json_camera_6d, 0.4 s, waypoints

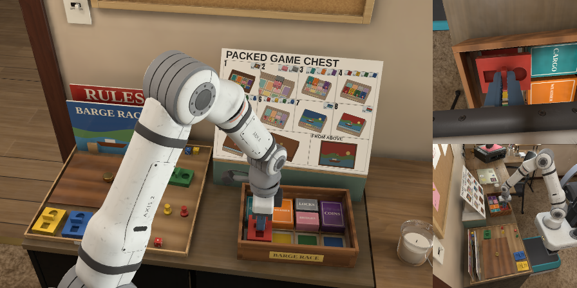R 111 198 1225, 0 77 64, 10 -63 77, 7. Base. Camera 1007, 0 -77 -64
{"arm": {"position": [0.111, 0.198, 1.225], "rotation": [-0.995, -0.066, 0.075, 0.100, -0.635, 0.766], "gripper": 0.007}, "base": [0.000, 0.000, 0.000]}

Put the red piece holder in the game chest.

{"arm": {"position": [0.103, 0.216, 1.232], "rotation": [-0.995, -0.067, 0.074, 0.100, -0.635, 0.766], "gripper": 0.000}, "base": [0.000, 0.000, 0.000]}
